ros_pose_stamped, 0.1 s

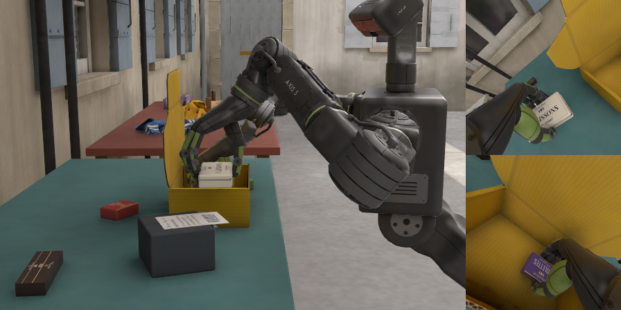R 437 46 27, 1 1 -100, 98 22 1, 54, tips 15 12 125, 20 81 126, 4 80 126, -13 80 122, -28 77 109. L 346 353 154, 0 0 -100, -98 -21 0, 54, tips 15 -10 124, 21 -79 126, 4 -79 126, -13 -78 122, -27 -74 109. Base. Camera 45 1443 390, 23 -96 -18, -97 -24 -1
right_pose: {position: {x: 0.4373, y: 0.0459, z: 0.0273}, orientation: {x: 0.625, y: 0.781, z: 0.004, w: 0.001}}
right_gripper: {position: 0.0538}
right_thumb: {thumb_x: 0.0155, thumb_y: 0.0116, thumb_z: 0.1246}
right_index: {index_x: 0.0202, index_y: 0.0811, index_z: 0.1257}
right_middle: {middle_x: 0.0036, middle_y: 0.0798, middle_z: 0.1255}
right_ring: {ring_x: -0.0127, ring_y: 0.0800, ring_z: 0.1215}
right_little: {little_x: -0.0276, little_y: 0.0767, little_z: 0.1093}
left_pose: {position: {x: 0.3456, y: 0.3529, z: 0.1538}, orientation: {x: 0.777, y: -0.630, z: 0.002, w: 0.001}}
left_gripper: {position: 0.0536}
left_thumb: {thumb_x: 0.0153, thumb_y: -0.0100, thumb_z: 0.1244}
left_index: {index_x: 0.0210, index_y: -0.0785, index_z: 0.1256}
left_middle: {middle_x: 0.0043, middle_y: -0.0786, middle_z: 0.1258}
left_ring: {ring_x: -0.0131, ring_y: -0.0785, ring_z: 0.1216}
left_little: {little_x: -0.0275, little_y: -0.0744, little_z: 0.1094}
base: {forward: 0.0000, left: 0.0000, turn_left: 0.000}

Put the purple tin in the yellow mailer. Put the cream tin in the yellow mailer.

right_pose: {position: {x: 0.4372, y: 0.0456, z: 0.0514}, orientation: {x: 0.625, y: 0.781, z: 0.004, w: 0.001}}
right_gripper: {position: 0.0681}
right_thumb: {thumb_x: 0.0155, thumb_y: 0.0056, thumb_z: 0.1246}
right_index: {index_x: 0.0202, index_y: 0.0883, index_z: 0.1258}
right_middle: {middle_x: 0.0036, middle_y: 0.0884, middle_z: 0.1256}
right_ring: {ring_x: -0.0127, ring_y: 0.0878, ring_z: 0.1215}
right_little: {little_x: -0.0266, little_y: 0.0864, little_z: 0.1093}
left_pose: {position: {x: 0.3465, y: 0.3489, z: 0.1535}, orientation: {x: 0.777, y: -0.630, z: 0.002, w: 0.001}}
left_gripper: {position: 0.0391}
left_thumb: {thumb_x: 0.0170, thumb_y: -0.0229, thumb_z: 0.1234}
left_index: {index_x: 0.0208, index_y: -0.0723, index_z: 0.1241}
left_middle: {middle_x: 0.0035, middle_y: -0.0746, middle_z: 0.1248}
left_ring: {ring_x: -0.0130, ring_y: -0.0767, ring_z: 0.1213}
left_little: {little_x: -0.0274, little_y: -0.0742, little_z: 0.1094}
base: {forward: 0.0000, left: -0.0001, turn_left: 0.000}
